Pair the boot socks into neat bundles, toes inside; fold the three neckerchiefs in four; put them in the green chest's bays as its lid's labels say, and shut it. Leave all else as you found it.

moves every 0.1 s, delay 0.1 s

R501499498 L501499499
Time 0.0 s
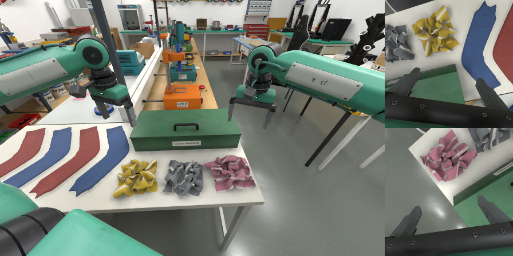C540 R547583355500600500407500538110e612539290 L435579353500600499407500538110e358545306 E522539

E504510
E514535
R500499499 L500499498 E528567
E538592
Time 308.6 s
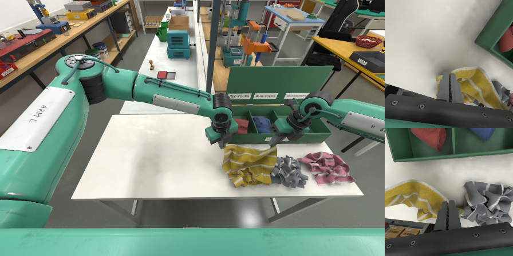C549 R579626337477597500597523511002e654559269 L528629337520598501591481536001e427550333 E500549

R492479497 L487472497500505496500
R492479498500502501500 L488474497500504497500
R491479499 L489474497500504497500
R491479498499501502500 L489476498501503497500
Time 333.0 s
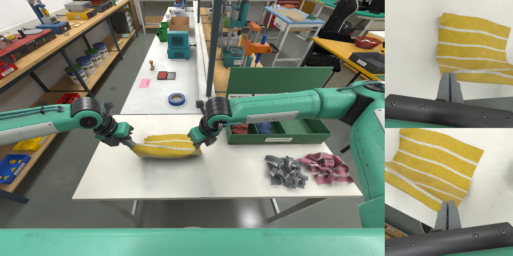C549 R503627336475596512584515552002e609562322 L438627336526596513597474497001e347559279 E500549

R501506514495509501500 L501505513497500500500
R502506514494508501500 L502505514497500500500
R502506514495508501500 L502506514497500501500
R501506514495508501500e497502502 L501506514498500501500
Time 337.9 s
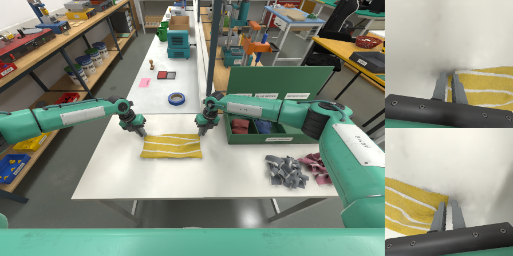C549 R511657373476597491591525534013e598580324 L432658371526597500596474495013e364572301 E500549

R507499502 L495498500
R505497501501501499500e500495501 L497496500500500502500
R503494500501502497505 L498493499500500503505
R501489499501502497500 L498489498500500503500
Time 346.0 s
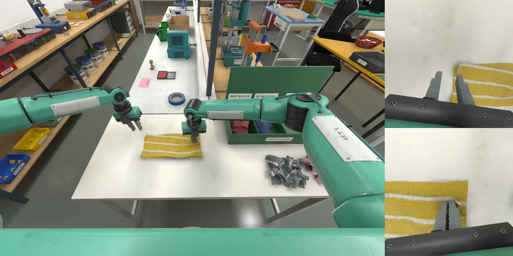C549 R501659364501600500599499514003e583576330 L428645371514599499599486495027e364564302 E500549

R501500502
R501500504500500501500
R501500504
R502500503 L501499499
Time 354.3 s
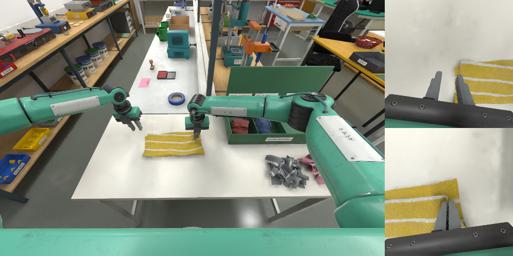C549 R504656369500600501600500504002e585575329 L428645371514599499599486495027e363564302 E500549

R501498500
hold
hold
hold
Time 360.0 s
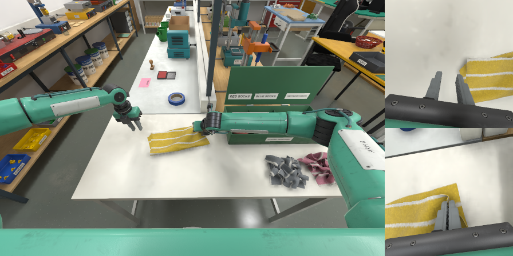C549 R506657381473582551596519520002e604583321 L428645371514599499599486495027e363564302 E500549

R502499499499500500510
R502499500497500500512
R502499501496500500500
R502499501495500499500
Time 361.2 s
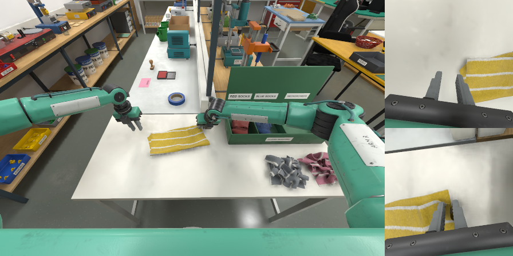C549 R512656387474592530596521520017e601576323 L428645371514599499599486495027e363564302 E500549

R503496501495496497500
R502493499495495495506
R501490499495494495500
R499488499496494495504
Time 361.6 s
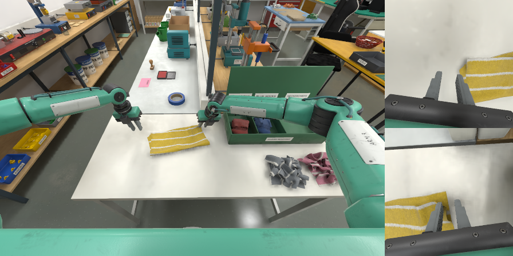C549 R512655387477595521595518524023e598574325 L428645371514599499599486495027e363564302 E500549

R500487499496494495500
R500487498496494495503
R500488498496494495500
R499489497496493495506
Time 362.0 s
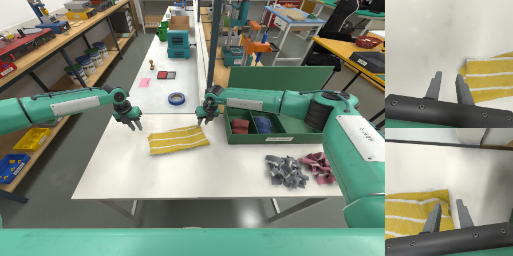C549 R512650387483598513594512532030e594570327 L428645371514599499599486495027e363564302 E500549

R499492497497489496500
R499493497499485497505
R499494496500483497500
R498494494501482497506
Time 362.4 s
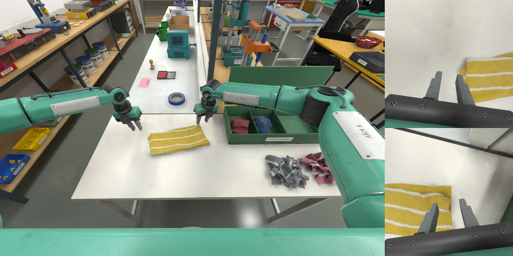C549 R511647386486599507588509546041e592569328 L428645371514599499599486495027e363564302 E500549

R497494493501482497500
R497494492500483498505
R497495491500482498500
R497495491500482497506
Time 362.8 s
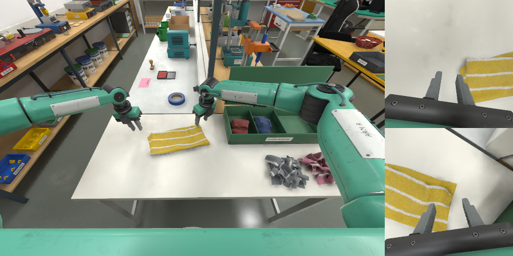C549 R510644384489599504573505568052e590567329 L428645371514599499599486495027e363564302 E500549

R497495491500483497500
R497495491500482498505
R497496491500482498500
R497496491501483497506
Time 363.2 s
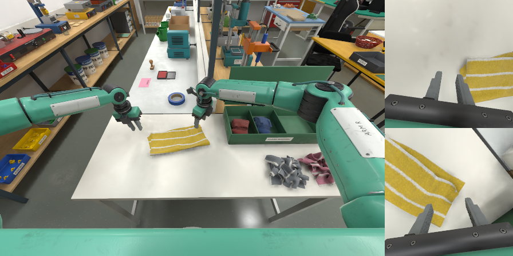C549 R508643380492600501549503587063e589566330 L428645371514599499599486495027e363564302 E500549

R498496492501483497500
R498496492500482498505
R499497493500482498500e494496502
R499498494500483497506
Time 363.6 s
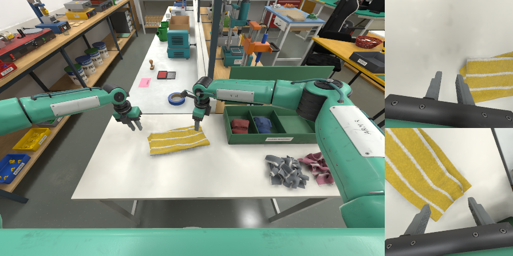C549 R507641377496600500525501597074e587564330 L428645371514599499599486495027e363564302 E500549

R500498496500483497500
R500498497500483498500
R501499498500490499500
hold
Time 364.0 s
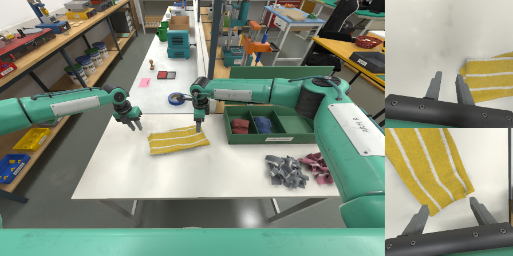C549 R506641376499600500500500600080e585563331 L428645371514599499599486495027e364564302 E500549

R502499499500500500500
R501499499
R501499499500500500495 L501499499500499501500
R501499500500499500500 L501499499500493501500
R501500500500498500495 L502499499499487501500
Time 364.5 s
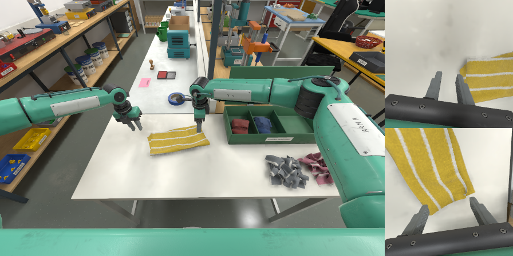C549 R506641376500600500499500600075e585563331 L428645371514599499599486496027e364564302 E500549

R500500501500497500500 L503499499498484501500
R500500502501497500495 L505499500498483501500
R500500503501497500500 L506499501499483501500
R500501503500497500495 L507499500499484501500
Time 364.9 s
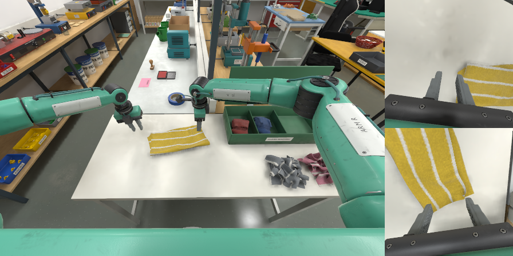C549 R506641377500600500496500600065e585563331 L429645371512599500598488518027e364564303 E500549

R500501504500497500500 L507499500498484501500e507498507
R500501505500497500495 L507499500498483501500
R500502505500497500500 L508499501498483502500
R500502504500497500495 L508500500498484502503
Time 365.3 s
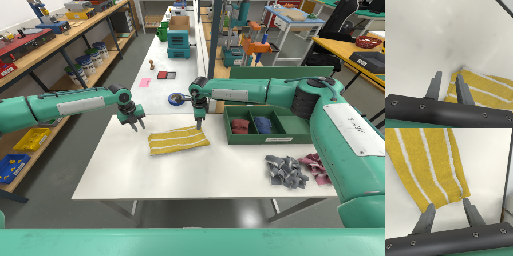C549 R506643379500600500490500600055e582564331 L432646372511599501589490545027e367564305 E500549

R500502505500497500500 L509499501499484501500
R500502504500498500495 L508499501499483501500
R500502504501498500500 L508500500498483501500
R500501503501497500495 L508500500498484501500e509499508
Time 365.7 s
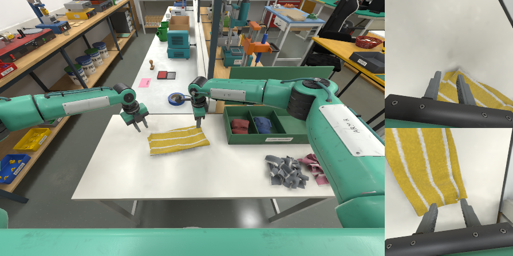C549 R505644381500600500487500599045e581565331 L435646373509600501577493564030e369564307 E500549

R500502502500497500500 L508499500499484501500
R500502502500497500500 L507499500499484501500
R500502502500497500500 L507500499499483502500
R500502501500498500497 L507501499499483502500
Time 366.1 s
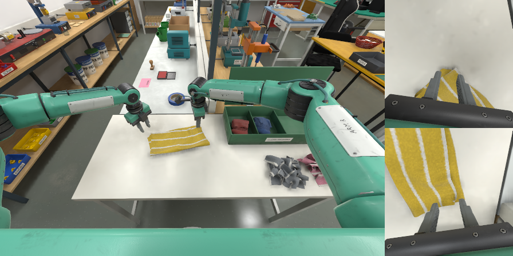C549 R505645383500600500482500598040e579566332 L438647373507600500556496582030e372564310 E500549

R501503500500498500500 L507502499499483501500
R501503501 L507502500499483501500
R500504501500498501500 L507502500500482502500e510500508
R500504500500498501497 L507503500500483502500e510499508
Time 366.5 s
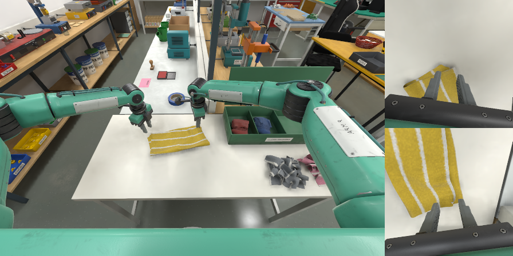C549 R505647384501600500480500598037e578567332 L441648373505600500536498593030e374565311 E500549

R500504499500498500500 L507503499500483501500
R500504500 L507502499499483501500
R500503500501498500500 L506502499499483501500
R500503500501498500496 L505502499499483502500
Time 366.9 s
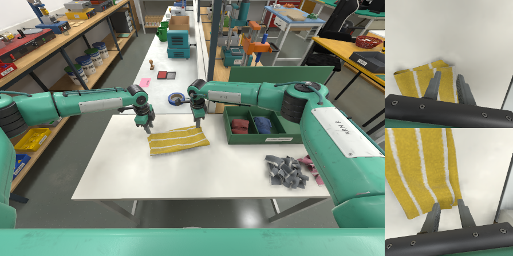C549 R504649384500600500477500597034e578568332 L443649374502600500511500599030e376565313 E500549

R501502499500498500500 L503501499500483502500
R501501499500498500500 L502500499500484501500
L501499499500490501500
L501499499
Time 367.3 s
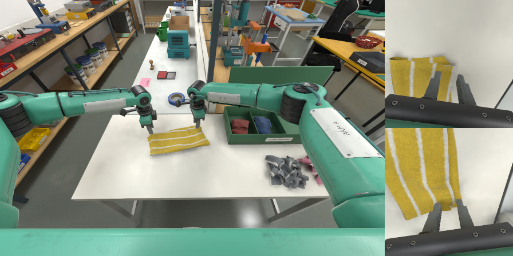C549 R504650384500600500474500597030e577569332 L444650374500600500486500599030e378566314 E500549

hold
hold
R500500500501500501500 L500500499499500499500
R500501500502500501497 L500502500499500499497
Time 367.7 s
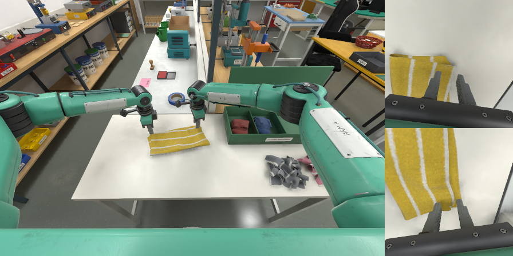C549 R504650385500600500474500596030e577569332 L445650374500600500482500598030e378566315 E500549

R501503500 L500504501
R501505501502499500500 L500506502499501500500
R501506501503499501500 L499508503
R500507501 L499508503499500500500e507502505
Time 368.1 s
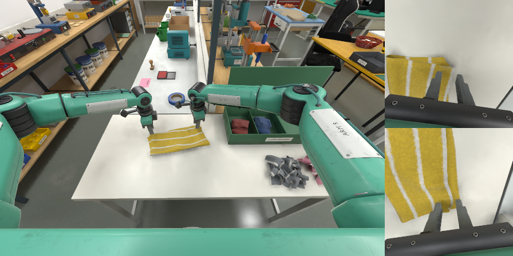C549 R504652385499600503473497596027e578570332 L444653375500600498483502599027e379567315 E500549

R501508501502500501500 L499508503499500500500e507504504
R500508501503500501497 L499508504499501500497e507505504
R501506502 L499508503e506507503
R501506501502499501500 L499507502499500500500e506508503
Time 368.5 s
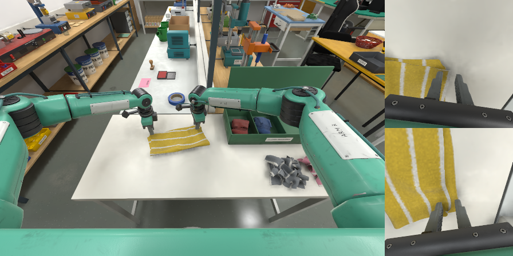C549 R504656386498600507473493596024e578572331 L443657377501600496484504599024e381569316 E500549

R500503501503499501500 L500504501e506506503
R501503499 L500503500499500500500e504502502
R501500499501500500500
hold
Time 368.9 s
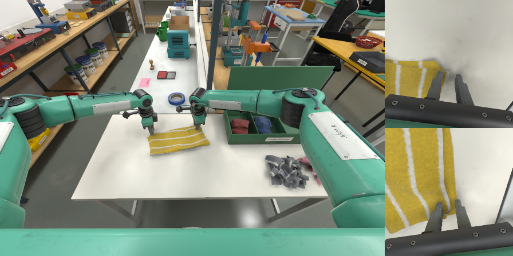C549 R504657387497600509472490596024e579572331 L443659377501600494484506598024e382569317 E500549

L501499499
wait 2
R501500499
R501501499 L500500499
R500501499 L500501498
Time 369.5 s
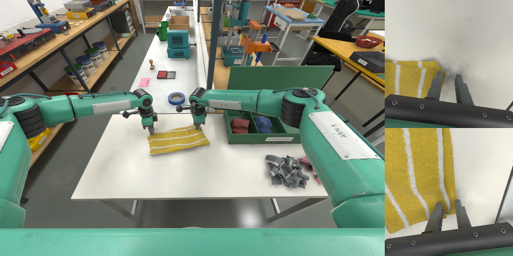C549 R504657387497599510472490596024e579572331 L443658377501600494484506598024e382569317 E500549

R500501499 L501501498
L501500499
R501500499 L501500499
R501501499 L501500499
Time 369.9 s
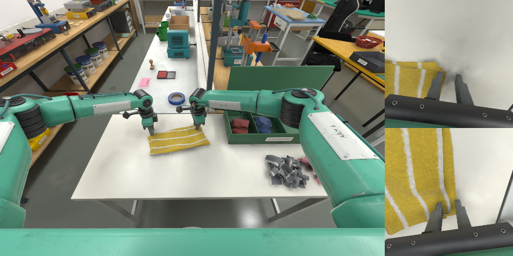C549 R504658387497599510472490596024e578573331 L443659377501600494484506598024e382570317 E500549

L501501499
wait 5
R501500499
hold
L500500499
hold
hold
R501500498500500500496 L501500498500501500495
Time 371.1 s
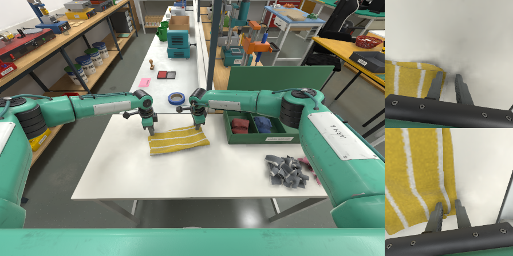C549 R504658387497599510472490596024e578573331 L443660377501600494484506598025e383570317 E500549

R501501497500500500490 L501500497500501500490
R502501496 L501500496
R502500496501500500495 L501500496501499500495
R502500496 L501500496
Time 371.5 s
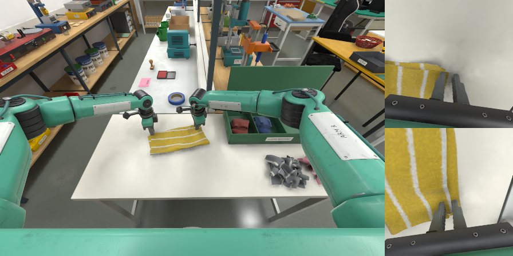C549 R504658386497599510472490595008e579573331 L443659376501600495484505599009e382570317 E500549

R502500497500500501497 L500500496500500500497
R502501497 L501500496
R501502496 L501500496500500500495
R501500496 L501500496
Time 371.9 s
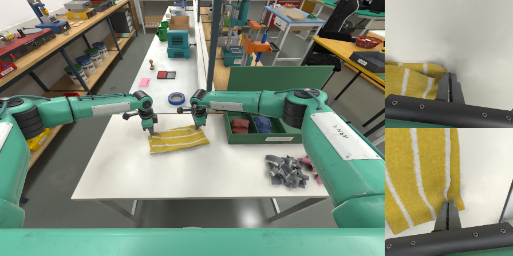C549 R505658385496599510472489595002e580573331 L443659375501600495484505599002e381570316 E500549

R501501497
R501501498
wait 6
R501500498499500499500 L501499498
R501499498
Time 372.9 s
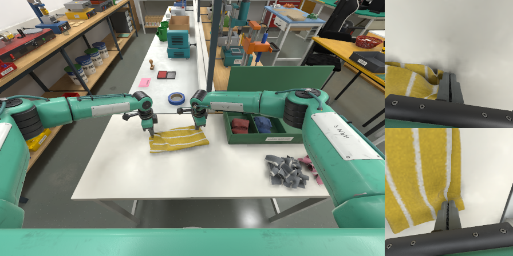C549 R505658385496599510472489595002e581573331 L443659375501600495484505599002e381570316 E500549

R501498499499500499500 L500498499501500501500
R501497499498500499500 L500496499502500501500
R500495498498501499500 L501494499
R500493498498501500500 L501493498501500500500
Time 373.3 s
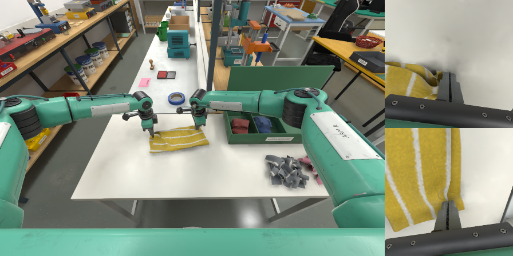C549 R505658385498600508472492596002e580572331 L443659374500600496484504599002e381569316 E500549

R501491497497501500500 L501491497501500500500
R502490497497501499500 L500490496502500500500
R501490497497501499500 L500490496
R500491497497501499500 L500491497501500500500
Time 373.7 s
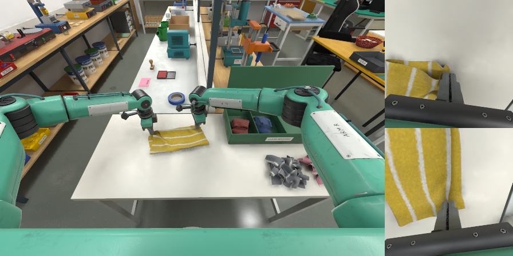C549 R505654384499600504474496596002e579570331 L443655374500600498484502599002e378567314 E500549

R500493497498501499500 L501492498501500501500
R501494498498501500500 L501495498
R501496498498501500500 L501497498501500500500
hold
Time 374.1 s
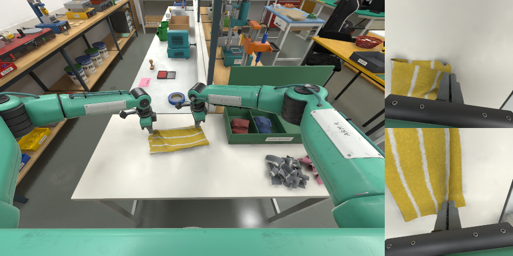C549 R505651383500600500475500597002e578570331 L443653373500600499484501599002e378566314 E500549

hold
hold
hold
R501497497500501501500 L501496498500500499500
R501493496500502503500 L501493496500501498500
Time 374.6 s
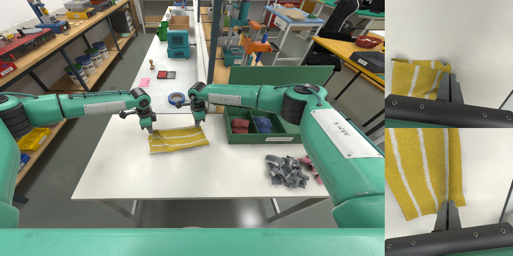C549 R505651383500600499475501597002e578570331 L443653373500600500484500599002e378566314 E500549

R501488494500502503500 L501487494500501497500e494494496
R502483492500502503500 L501482492500501497500e494492496
R501479489500502503500 L501478490500501497500e493491495
R502476487500503503500 L500475489500502497500
